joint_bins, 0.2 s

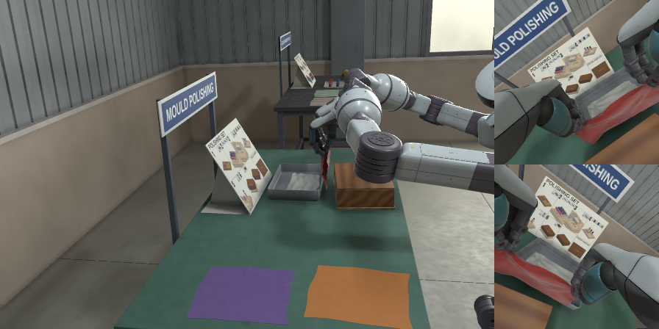R joints 120 70 -62 109 72 -83 37, 744 -398 195, 0 -1 -100, 100 -1 0, 0, tips 22 51 152, 29 68 154, 6 66 153. L joints 133 7 -78 92 60 -98 79, 748 -212 194, 0 0 -100, -100 1 0, 0, tips 20 -51 154, 32 -58 154, 6 -60 154. Torso joints 290. Base. Camera 627 1549 733, 22 -92 -31, -98 -21 -6

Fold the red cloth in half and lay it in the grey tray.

123 135 129 128 129 134 122 0 128 128 128 128 128 128 128 128 128 126 121 126 124 125 128 131 0 128 128 128 128 128 128 128 128 128 128 128 128 128
